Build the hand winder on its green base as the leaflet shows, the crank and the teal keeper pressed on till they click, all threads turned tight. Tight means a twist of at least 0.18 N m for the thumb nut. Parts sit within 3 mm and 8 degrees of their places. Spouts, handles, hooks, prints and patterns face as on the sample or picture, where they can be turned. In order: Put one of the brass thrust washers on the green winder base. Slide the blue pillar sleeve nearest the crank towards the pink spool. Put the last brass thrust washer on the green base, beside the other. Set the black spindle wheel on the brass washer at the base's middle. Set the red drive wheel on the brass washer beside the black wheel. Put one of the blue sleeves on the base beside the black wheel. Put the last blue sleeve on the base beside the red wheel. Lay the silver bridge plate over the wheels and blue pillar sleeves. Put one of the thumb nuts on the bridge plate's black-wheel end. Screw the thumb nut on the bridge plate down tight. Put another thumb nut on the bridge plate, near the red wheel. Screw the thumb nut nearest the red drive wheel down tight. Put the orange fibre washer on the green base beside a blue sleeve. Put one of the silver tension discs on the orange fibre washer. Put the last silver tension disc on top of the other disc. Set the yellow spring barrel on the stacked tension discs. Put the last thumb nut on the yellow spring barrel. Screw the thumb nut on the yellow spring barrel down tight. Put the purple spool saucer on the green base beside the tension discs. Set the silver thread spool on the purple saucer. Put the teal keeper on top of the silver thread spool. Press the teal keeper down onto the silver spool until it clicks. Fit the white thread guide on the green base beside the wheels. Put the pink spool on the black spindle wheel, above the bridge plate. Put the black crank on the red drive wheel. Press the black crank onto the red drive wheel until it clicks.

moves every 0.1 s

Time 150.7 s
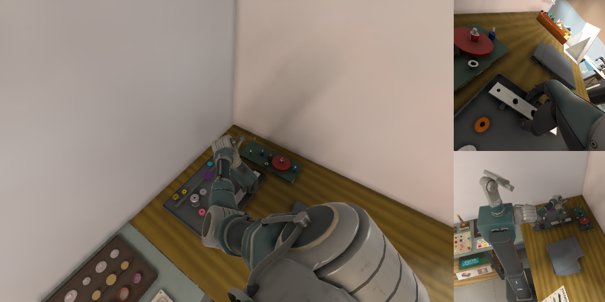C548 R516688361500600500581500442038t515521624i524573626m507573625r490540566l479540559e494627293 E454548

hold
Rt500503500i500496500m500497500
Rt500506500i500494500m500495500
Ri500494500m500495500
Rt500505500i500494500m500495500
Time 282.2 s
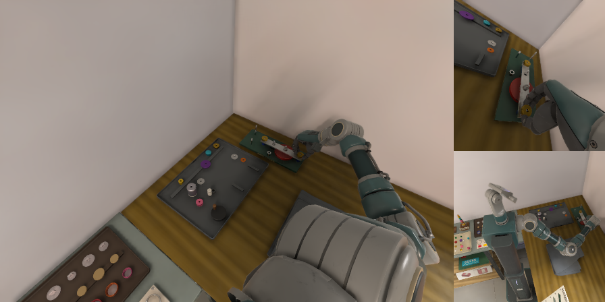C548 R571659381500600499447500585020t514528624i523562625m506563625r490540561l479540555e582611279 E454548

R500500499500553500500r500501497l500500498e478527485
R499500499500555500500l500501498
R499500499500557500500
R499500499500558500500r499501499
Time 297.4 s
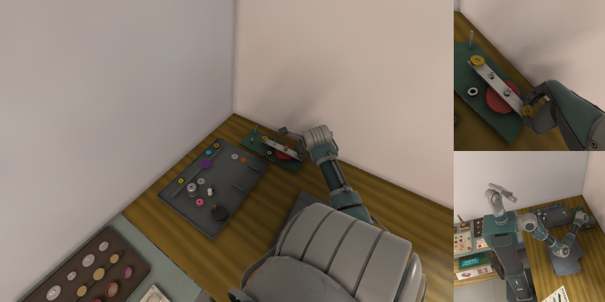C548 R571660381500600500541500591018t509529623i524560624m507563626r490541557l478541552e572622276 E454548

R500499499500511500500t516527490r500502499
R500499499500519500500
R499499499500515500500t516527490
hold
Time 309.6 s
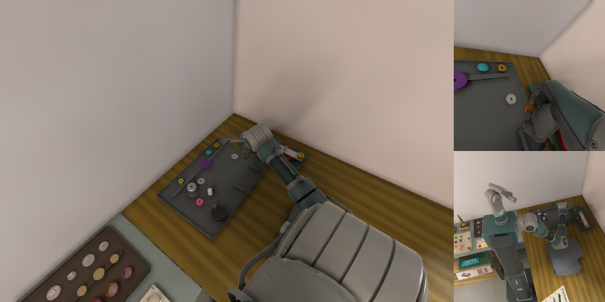C548 R515658384501600500493500600007t518531606i518562608m506545564r490541557l479541552e561623291 E454548

R511462524500490500500r500501499
R515478535500486500500
R516492535500486500500
R514499529500488500500r500501499
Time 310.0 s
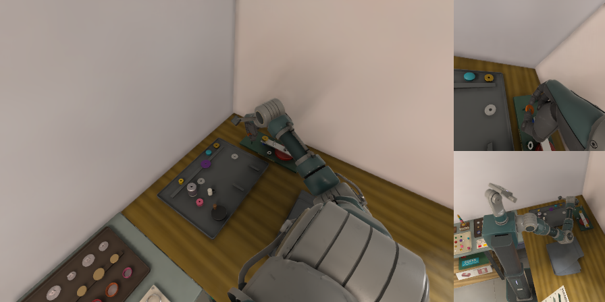C548 R520648397501600500475500597007t517531606i518562608m506545563r490542557l478542551e564614302 E454548

R510505520500491500500
R507508515501493500500
R504513509501496500500
R503517504501498500500
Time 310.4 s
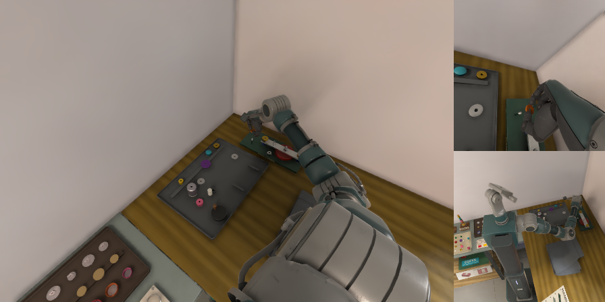C548 R523651404501600500465501594007t517531606i518562608m506545563r490543556l478542551e563611306 E454548

R501519501
R501517499
R500510499
R500504498500500500500
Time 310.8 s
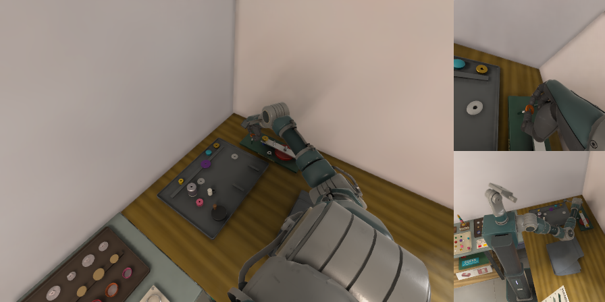C548 R524658405501600500464500593007t517531606i518562608m506545563r490543556l478542551e562613305 E454548

hold
hold
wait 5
R499503499500500501500
R499507499501500501500
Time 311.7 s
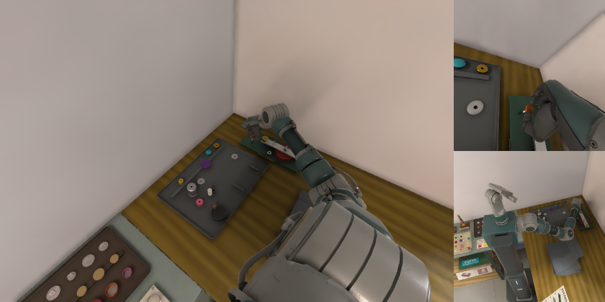C548 R524659405500600500464500593007t517531606i518562608m506545563r490543556l478542551e562613305 E454548

R500507499
R501505499
R500503499
R500503499
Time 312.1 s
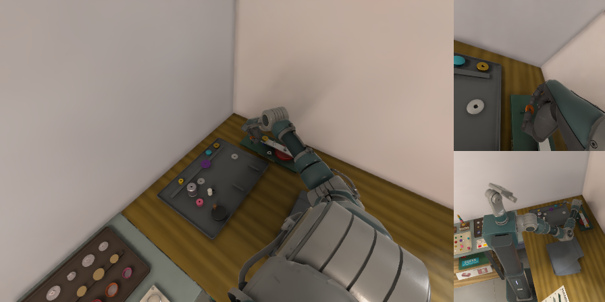C548 R523662405500600501464499593007t517531606i518562608m506545563r490543556l478542551e561614305 E454548

hold
R500500498
hold
hold
hold
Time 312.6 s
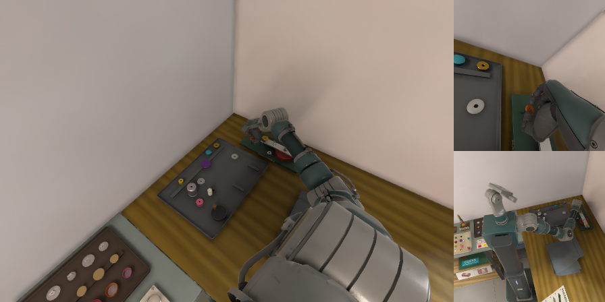C548 R524662405500600501464499593007t517531606i518562608m506545563r490543556l478542551e561614305 E454548

R500504499t500510496
R500510499
R500514498
R500514498
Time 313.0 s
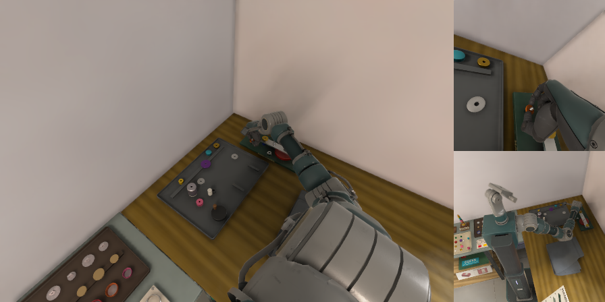C548 R524666405500600501464499593007t517531607i518562608m506545563r490543556l478542551e560615304 E454548

R499513499
R500511499
R500507498
hold
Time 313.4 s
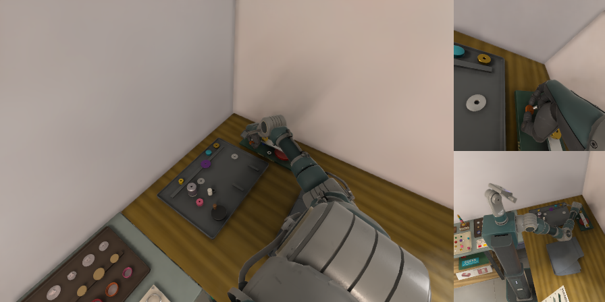C548 R523670406499600501464499593008t517530607i518561608m506546561r490543556l478542551e558616305 E454548

hold
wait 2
R500501497
R500498498
hold
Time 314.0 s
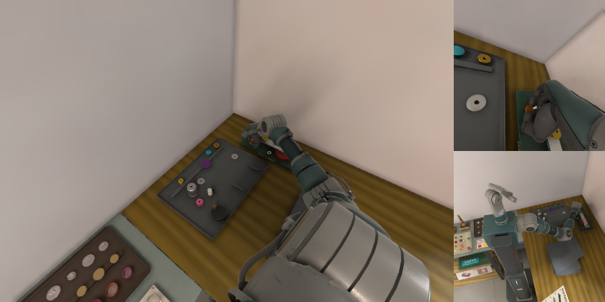C548 R524670405499600500464499593008t518530607i518561608m506545562r490543556l478542551e559616305 E454548

hold
hold
R499500499
R499500498
R499500497
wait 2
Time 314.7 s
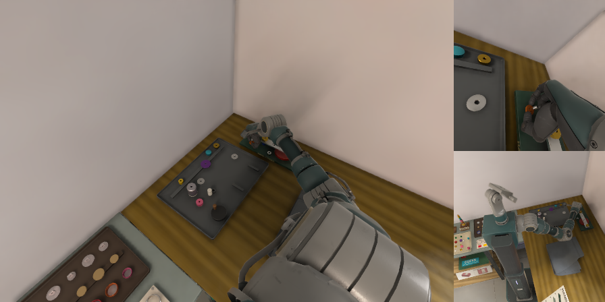C548 R523669405499600501464499593008t517531607i518561608m506545562r490543556l478542551e559616304 E454548

R500501497
R501501498
hold
R500501499
R499501499
hold
R498501498
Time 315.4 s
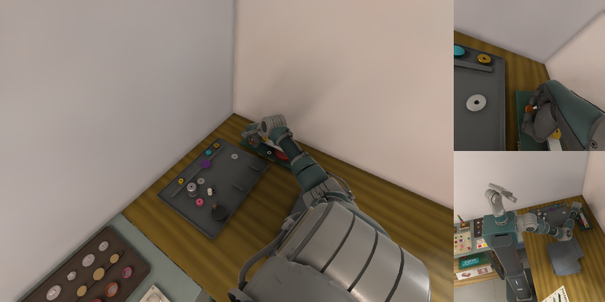C548 R524670405499600501464499593008t517530607i518561608m506545562r490543556l478542551e559616305 E454548

hold
R499501497
R500502497
hold
R501502497
R500502498
R500503498
R499504498
R499505498
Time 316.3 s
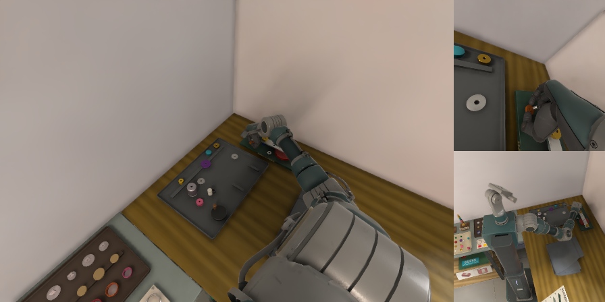C548 R524670405499600501464499593008t517530607i518561608m506545561r490543556l478542551e558616305 E454548

hold
hold
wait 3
R500501497
R500498498
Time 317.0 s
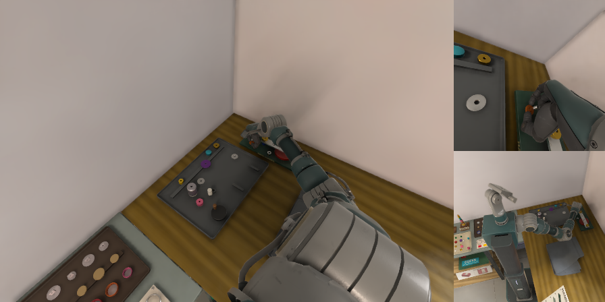C548 R524670405499600501464499593008t517530607i518561608m506545562r490543556l478542551e559616305 E454548

hold
R500499499
hold
R498500499
R498500498
R498500497
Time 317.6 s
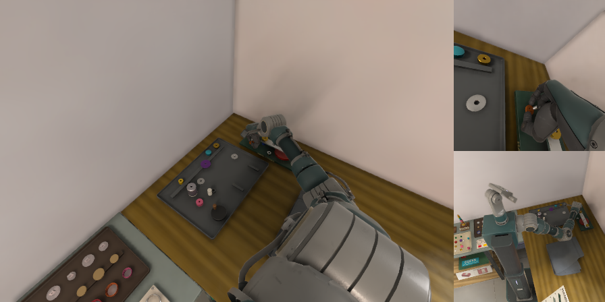C548 R523669405499600501464499593008t517530607i518561608m506545562r490543556l478542551e558616305 E454548

R499500496
R500500496
R501501497
R501501498
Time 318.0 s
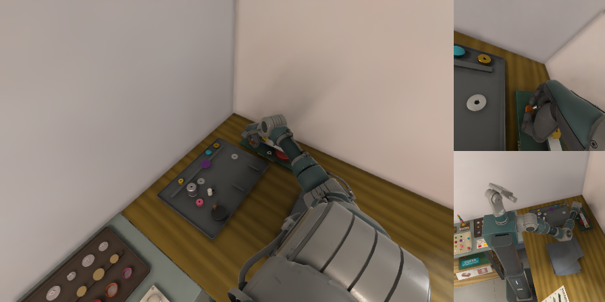C548 R524669405499600501464499593008t517530607i518561608m506545562r490543556l478542551e559616304 E454548

R501501499
R500501500
R499501500
R498501499
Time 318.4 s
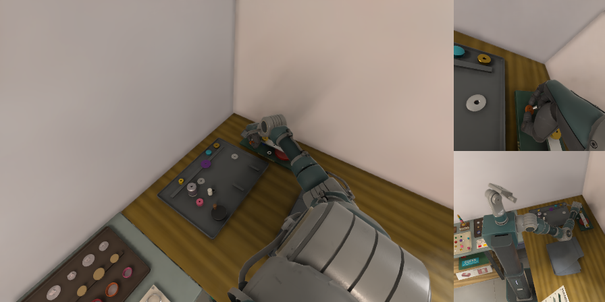C548 R524670405500600501464499593008t517530607i518561608m506545562r490543556l478542551e559616305 E454548

R498501498
R498501497
R499501496
R500502496
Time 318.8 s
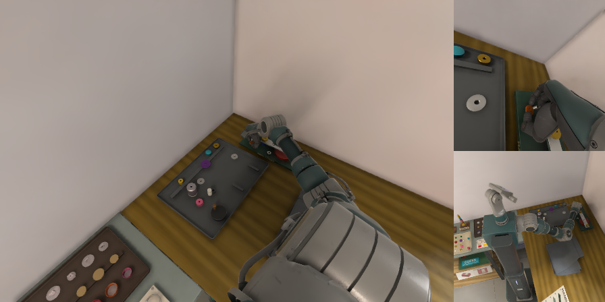C548 R523670405499600501464499593008t517530607i518561608m506545562r490543556l478542551e559616304 E454548

R501502496
R501502497
R500502498
R499503498
R499504498
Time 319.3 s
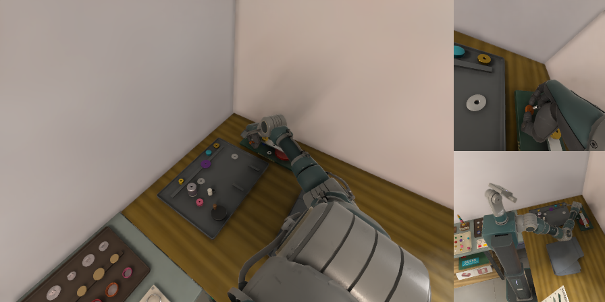C548 R524670405499600501464499593008t517530607i518561608m506545562r490543556l478542551e559616305 E454548

R499505498
hold
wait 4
R500501497
R500499497499500500500
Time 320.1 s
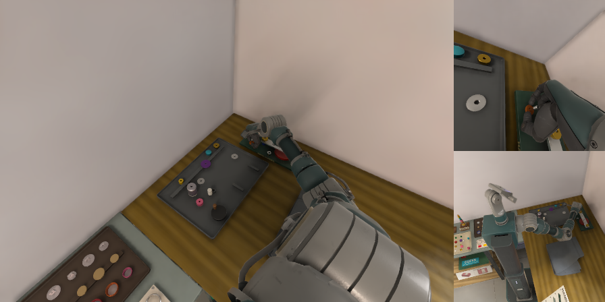C548 R523670405499600501464499593008t518530607i518561608m506545561r490543556l478542551e559616305 E454548

R500499498498500503500
R500499498498500506500
R500500498498500507500
R500500498499500506500
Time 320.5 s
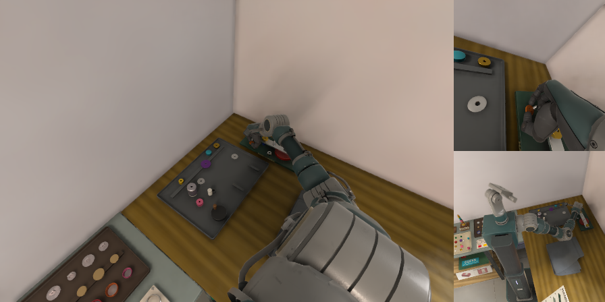C548 R523670405493600498464500593008t517530607i518561608m506545563r490543556l478542551e559615305 E454548

R500501499
R500503499500500501500
hold
R500501498
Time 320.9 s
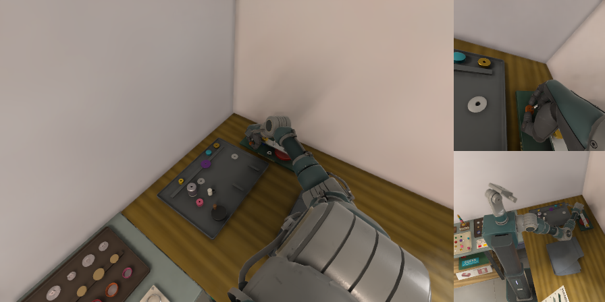C548 R523671405489599497464499593008t517530607i518561608m506545563r490543556l478542551e558616305 E454548

hold
hold
hold
hold
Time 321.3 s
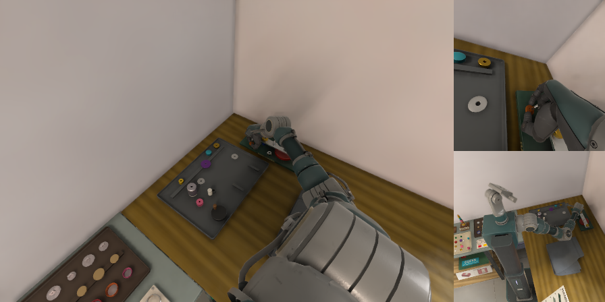C548 R523671405490599497464499593008t517530607i518561608m506545563r490543556l478542551e558616305 E454548

Rt499508496i502490494
R501499499t500503499i501496499
Rt500499500i500501500
Rt501498500
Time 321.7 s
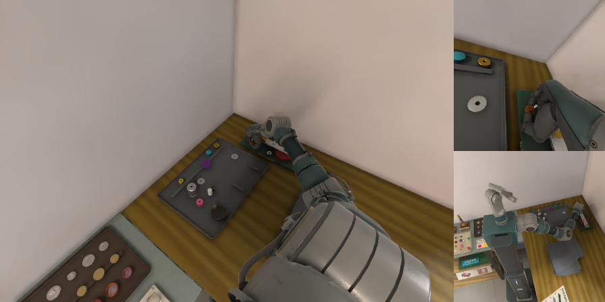C548 R523671405490599497464499593008t517530607i518561608m506545563r490543556l478542551e558616305 E454548

Rt500497500i499503500
Rt500497500i499503500
Rt499494500i499507500m500500502r500499501l500499501
Rt500494500m500499506r500497503
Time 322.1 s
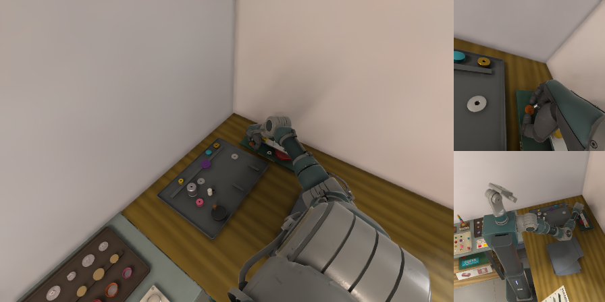C548 R523671405490599497464499593013t517527607i517565608m506545563r490542556l478542551e558616305 E454548

Rm500498507r500498506l500498505
Rt500499499m500499507l500499504
Ri500500499m500500506l501498504
Rt500502500r500500502l501499504
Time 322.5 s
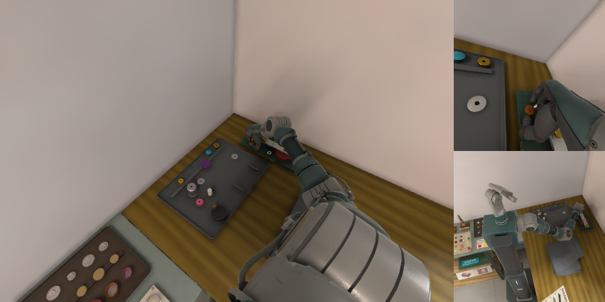C548 R523671405490599497464499593018t517523606i517569608m506543573r490540562l478539556e558616305 E454548

Rr500500502
Rm500500501r500500502
Rr500500502
R500498498r500500502l500500501
R499492498
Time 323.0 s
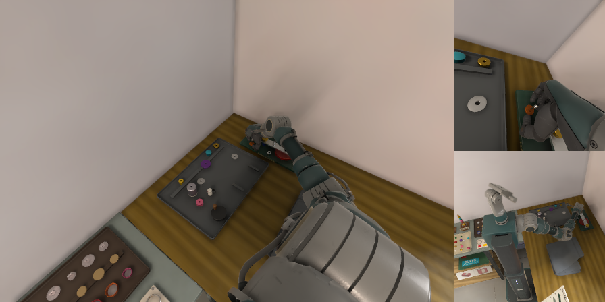C548 R523671405490599497464499593017t517524607i517569607m506543574r490540565l479539559e558616305 E454548

R500484498t500497499i500503500
R500472498500500500500t499495499i499505500
R498462497t500495500
R491456491500500499500
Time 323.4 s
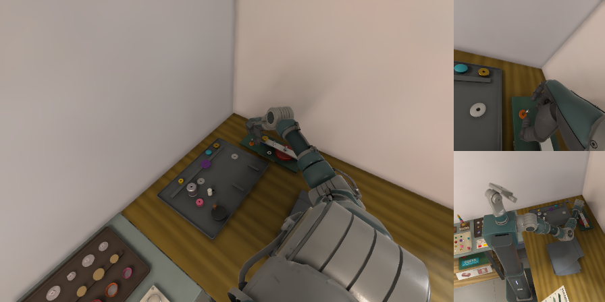C548 R523661404490599497464499593023t516520606i516573607m506543574r490540566l479539560e561613305 E454548

R483456483501500497500i500501500
R473469474501500496500
R469485470501500495500
R471499472501500496500
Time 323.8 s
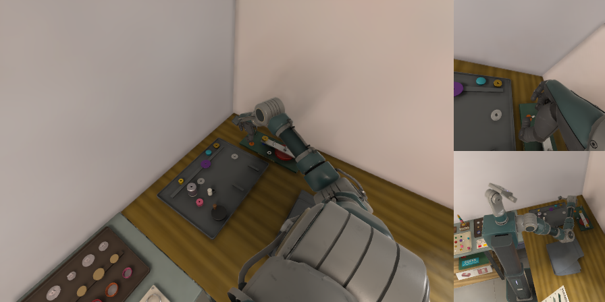C548 R512648395496600499465499594024t517519607i516574607m506543574r490540566l479539560e564613303 E454548

R476506477501500497500
R483511483500500497500
R488513487500499498500
R492515492
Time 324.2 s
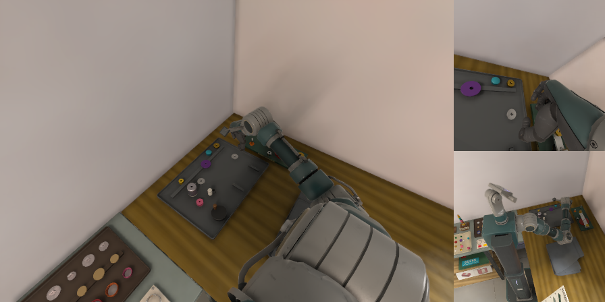C548 R506653388500600500464500593024t517519607i516574608m506543574r490540566l479539560e563617300 E454548

R495518495500500499500
R497524497
R499527498
R500525499
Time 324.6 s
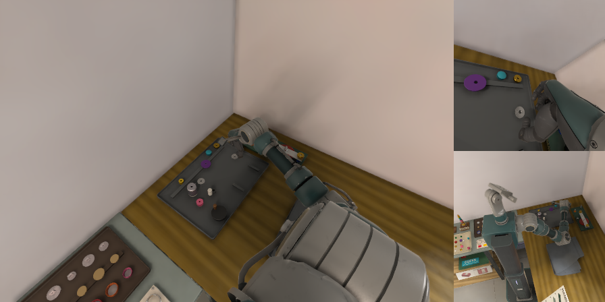C548 R505663387500600499464501593024t517519607i516574607m506543574r490540566l479539560e561620298 E454548

R501520499
R501511499
R500503498501500500500
hold
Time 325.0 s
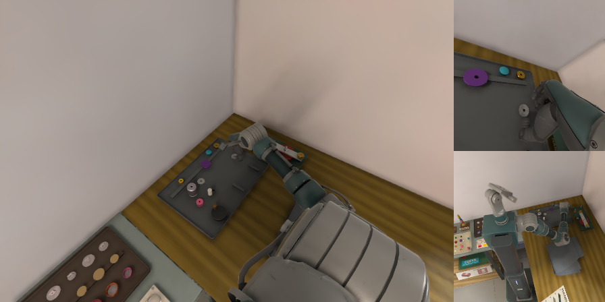C548 R505667387500600500464500593024t517519607i516574607m506543574r490540566l479539560e560621296 E454548

hold
R500499499
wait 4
R500505499
R500511499
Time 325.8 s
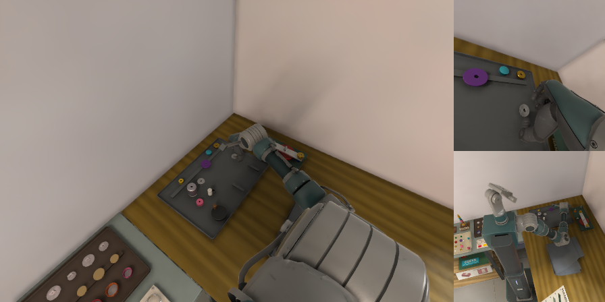C548 R505669388500600500464500593024t517519607i516574607m506543574r490540566l479539560e559621296 E454548

R500512499
R500509499
R500507499
R500506499
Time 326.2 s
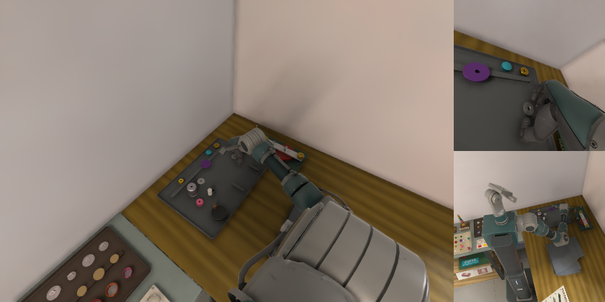C548 R505673388500600500464500593024t517519607i516574607m506543574r490540566l479539560e558622295 E454548

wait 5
R500501498
R500502498
Ri500501501
R500502499
hold
Rt499500500
hold
Ri499501501
hold
